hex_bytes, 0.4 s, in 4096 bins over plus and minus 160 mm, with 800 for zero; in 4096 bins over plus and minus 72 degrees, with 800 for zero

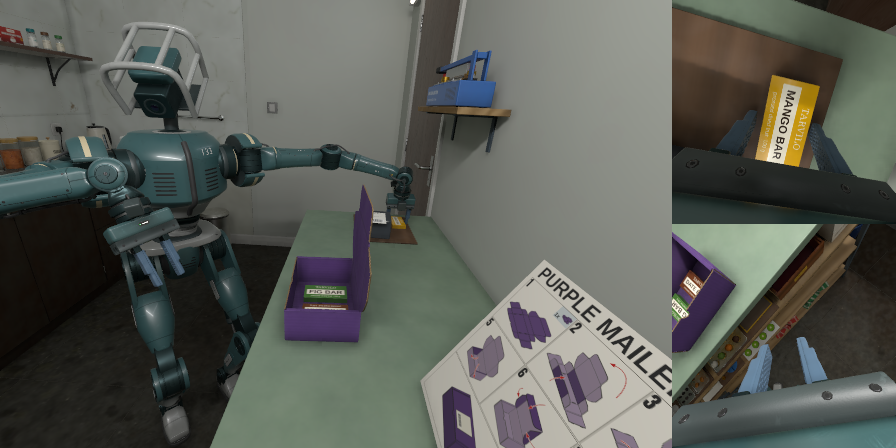R -315 326 529, 44 88 -17, -59 14 -80, 34. L 281 446 1232, 1 97 25, 100 -1 -1, 68. Base. Camera 469, 2 36 93, 100 -5 0

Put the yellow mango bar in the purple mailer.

800800800800800800B0D7FD801803800800800703800800800
